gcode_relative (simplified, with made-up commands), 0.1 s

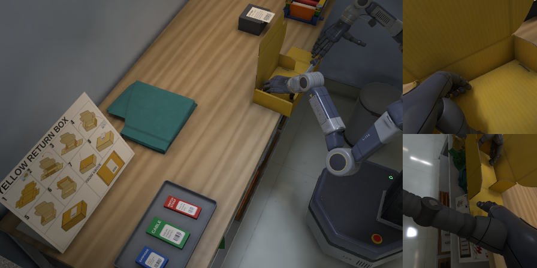R 397 -290 831, -4 -8 -100, 53 84 -9, 96, tips 122 1 31, 25 136 105, 4 154 102, -16 137 105, -33 115 94. L 527 36 819, 2 -30 -95, -99 10 -5, 84, tips 14 4 124, 21 -95 126, 4 -95 125, -13 -97 122, -28 -95 107. Base. Camera 312 1185 2008, 27 -54 -79, -90 -44 -1

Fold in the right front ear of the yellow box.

T1 G91 G1 X-16.4 Y4.7 Z-2.3 A0.0 B0.0 C0.6 S96.0
T2 G91 G1 X0.0 Y0.0 Z0.0 A0.0 B0.0 C0.0 S83.9
T2 M100 (thumb) 0.8 -1.0 0.2
